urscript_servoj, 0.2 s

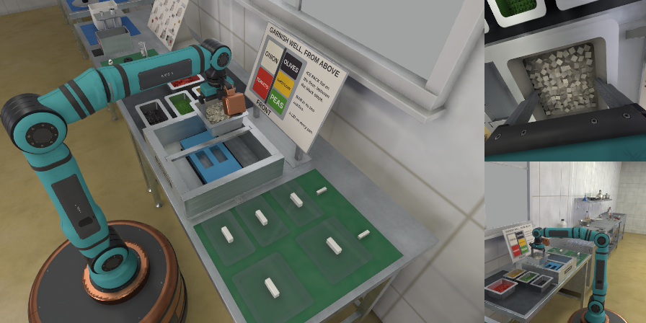R joints -28 -4 99 0 84 100, 559 260 150, 0 0 -100, 95 30 0, 108. Base. Camera 430 -716 887, 15 68 -72, 98 -22 0
servoj([-0.4810, -0.0613, 1.7275, -0.0018, 1.4720, 1.7454])
rq_move(6)
set_base([0.000, 0.000, 0.0000])

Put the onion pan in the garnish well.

servoj([-0.4813, -0.0606, 1.7860, -0.0019, 1.4131, 1.7461])
rq_move(0)
set_base([0.000, 0.000, 0.0001])
